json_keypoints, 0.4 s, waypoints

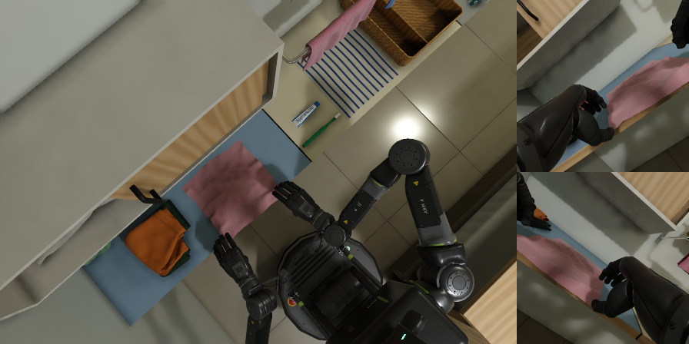R 494 -67 44, 57 9 -82, 81 11 58, 42, tips 15 19 125, 21 75 125, 4 75 126, -13 76 122, -27 78 109. L 496 158 41, 57 -7 -82, -81 11 -57, 42, tips 15 -19 124, 21 -75 126, 4 -75 126, -13 -76 122, -27 -78 109. Base. Camera 508 28 1179, 9 -8 -99, -67 -74 0
{"right": {"points": [425.3, -78.6, 142.2, 468.7, -70.7, 26.5, 518.7, -64.0, 62.1], "thumb": [14.8, 18.5, 124.6], "index": [21.1, 75.3, 125.4], "middle": [4.0, 75.4, 125.6], "ring": [-12.9, 75.8, 121.9], "little": [-27.4, 77.7, 109.3]}, "left": {"points": [428.2, 166.5, 139.5, 470.9, 161.4, 23.3, 521.3, 154.8, 58.6], "thumb": [15.1, -18.6, 124.3], "index": [21.0, -75.5, 125.6], "middle": [3.8, -75.4, 125.6], "ring": [-12.8, -75.8, 121.8], "little": [-27.2, -78.1, 109.3]}, "base": [0.0, 0.0, 0.000]}

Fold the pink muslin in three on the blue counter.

{"right": {"points": [422.9, -79.7, 103.0, 475.3, -70.5, -9.2, 523.4, -64.0, 31.8], "thumb": [14.9, 18.2, 124.6], "index": [21.0, 75.5, 125.4], "middle": [4.1, 75.9, 125.6], "ring": [-12.9, 76.4, 121.9], "little": [-27.4, 78.6, 109.3]}, "left": {"points": [425.6, 166.6, 100.4, 477.6, 160.6, -12.2, 526.1, 154.1, 28.5], "thumb": [15.1, -17.6, 124.3], "index": [21.0, -75.9, 125.6], "middle": [3.8, -75.5, 125.5], "ring": [-12.8, -76.7, 121.8], "little": [-27.2, -78.6, 109.3]}, "base": [0.0, 0.1, 0.000]}
